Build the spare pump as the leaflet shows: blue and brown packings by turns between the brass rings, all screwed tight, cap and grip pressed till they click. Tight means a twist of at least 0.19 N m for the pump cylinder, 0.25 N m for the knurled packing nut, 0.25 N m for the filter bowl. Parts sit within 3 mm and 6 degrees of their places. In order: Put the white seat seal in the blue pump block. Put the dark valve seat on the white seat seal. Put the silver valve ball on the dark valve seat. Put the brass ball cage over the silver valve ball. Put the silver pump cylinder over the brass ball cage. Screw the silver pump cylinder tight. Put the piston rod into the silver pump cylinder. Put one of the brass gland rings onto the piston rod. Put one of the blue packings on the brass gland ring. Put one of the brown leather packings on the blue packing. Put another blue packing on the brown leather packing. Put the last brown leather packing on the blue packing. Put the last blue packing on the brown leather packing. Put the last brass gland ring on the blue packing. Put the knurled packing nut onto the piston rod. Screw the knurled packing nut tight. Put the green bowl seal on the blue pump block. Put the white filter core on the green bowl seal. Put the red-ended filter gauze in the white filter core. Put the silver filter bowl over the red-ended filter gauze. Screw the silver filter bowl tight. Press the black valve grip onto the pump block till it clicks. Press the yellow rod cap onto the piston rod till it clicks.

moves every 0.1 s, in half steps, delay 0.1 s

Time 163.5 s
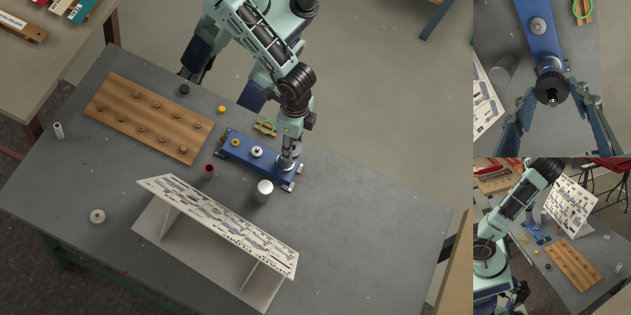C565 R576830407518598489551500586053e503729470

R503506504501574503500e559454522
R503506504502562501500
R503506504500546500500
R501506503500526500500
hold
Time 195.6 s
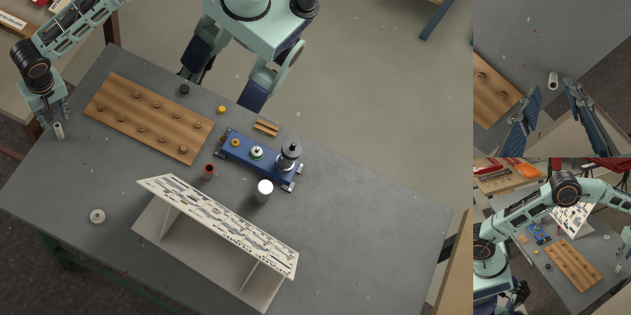C565 R418842424500600501419501442039e485744474

hold
R498516503
R495536509
R495554509
R498562503
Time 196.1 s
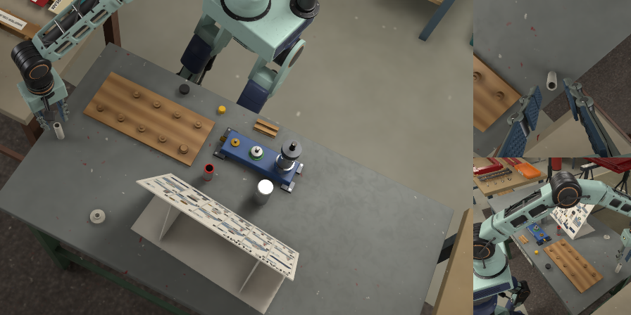C565 R418846425500600500419500442039e484745474

R500552500
R500534500
R500514500
hold
hold
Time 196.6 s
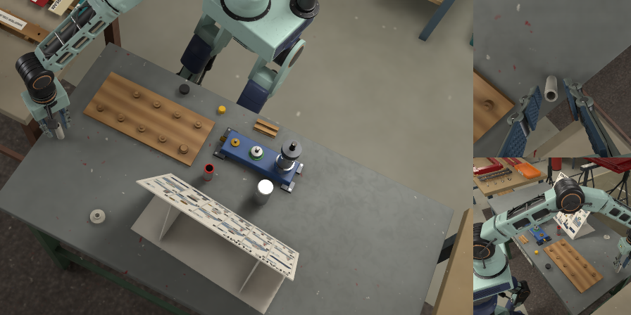C565 R417857426500600500419500442039e482749472

hold
R500500500500500500471
R500500500
hold
hold
hold
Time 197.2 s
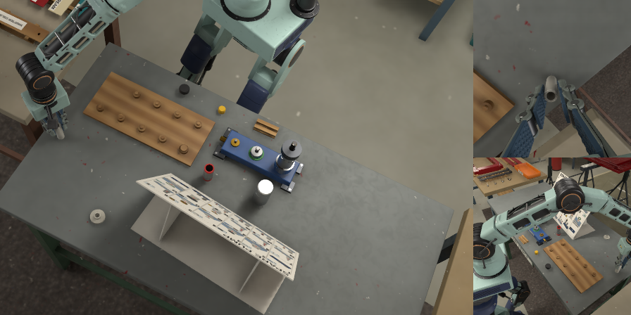C565 R417858426500600500419500442018e482749472

hold
R500490500
R500474500
R516456500
R543438497500502500500
